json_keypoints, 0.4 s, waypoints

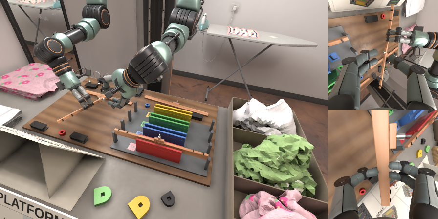R 539 -69 951, 12 53 -84, 51 69 51, 19, tips 0 -18 128, 12 18 130, -12 18 129. L 543 39 1040, -18 -68 -71, -18 -69 70, 23, tips 0 21 145, 12 -20 147, -12 -20 146. Base. Camera 955 336 1397, -74 -18 -64, -29 96 6
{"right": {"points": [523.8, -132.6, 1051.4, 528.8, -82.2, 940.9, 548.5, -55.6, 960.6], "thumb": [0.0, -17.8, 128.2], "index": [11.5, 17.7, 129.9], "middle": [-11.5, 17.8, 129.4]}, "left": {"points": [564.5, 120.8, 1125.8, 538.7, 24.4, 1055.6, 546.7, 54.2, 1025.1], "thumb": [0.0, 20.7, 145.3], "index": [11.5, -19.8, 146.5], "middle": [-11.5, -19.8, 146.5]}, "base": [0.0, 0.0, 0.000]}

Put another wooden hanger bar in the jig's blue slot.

{"right": {"points": [562.2, -108.4, 1065.8, 580.1, -36.6, 970.6, 585.6, -20.2, 986.9], "thumb": [0.0, -6.4, 122.2], "index": [11.5, 8.8, 125.1], "middle": [-11.5, 7.9, 125.3]}, "left": {"points": [564.5, 120.7, 1125.5, 538.6, 24.2, 1055.5, 546.7, 54.2, 1024.8], "thumb": [0.0, 20.2, 145.3], "index": [11.5, -19.5, 146.5], "middle": [-11.5, -19.4, 146.3]}, "base": [0.3, -0.1, 0.000]}
